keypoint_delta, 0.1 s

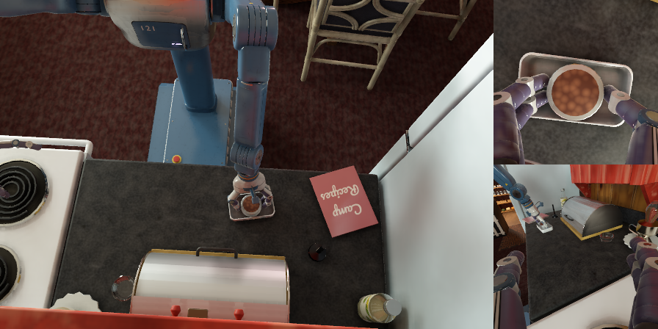R -604 988 368, 88 19 -43, -45 5 -89, 126, tips 0 -75 146, 12 74 147, -12 74 147. L 23 1171 323, 6 94 -33, -98 -1 -20, 63, tips 0 41 145, 12 -40 147, -12 -40 146. Camera 1196, 1 93 36, 100 -1 0

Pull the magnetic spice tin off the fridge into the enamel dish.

R500500500i500500500m500500500 L500500500483500496518500503t500509500i500491500m500491500
